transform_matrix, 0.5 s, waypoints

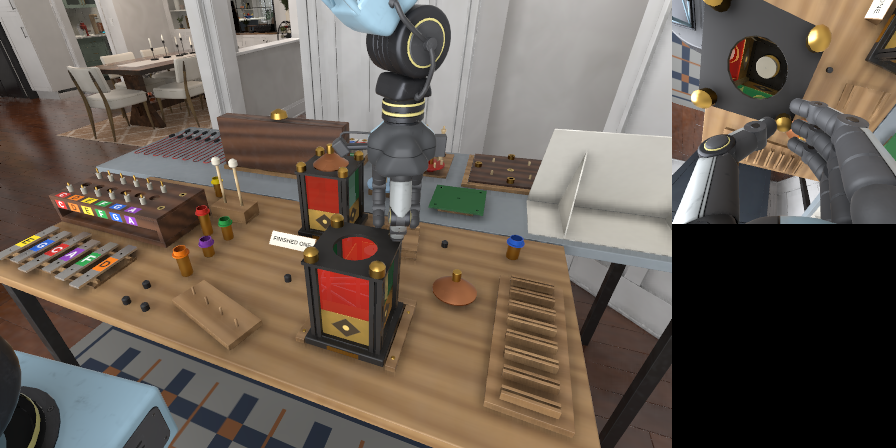R 541 -308 215, 2 0 -100, 98 18 2, 19, tips 0 -22 175, 30 16 177, 0 20 178, -30 17 178. Base. Camera 10 -362 541, 81 25 -53, 27 -96 -4
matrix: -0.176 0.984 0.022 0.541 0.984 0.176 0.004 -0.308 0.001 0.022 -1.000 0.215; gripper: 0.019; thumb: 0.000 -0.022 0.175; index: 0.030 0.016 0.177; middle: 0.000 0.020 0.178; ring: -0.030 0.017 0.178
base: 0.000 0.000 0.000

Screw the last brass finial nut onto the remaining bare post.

matrix: 0.710 0.704 0.020 0.540 0.704 -0.710 -0.009 -0.308 0.008 0.020 -1.000 0.213; gripper: 0.004; thumb: 0.000 -0.018 0.174; index: 0.030 0.015 0.177; middle: 0.000 0.014 0.175; ring: -0.030 0.016 0.177
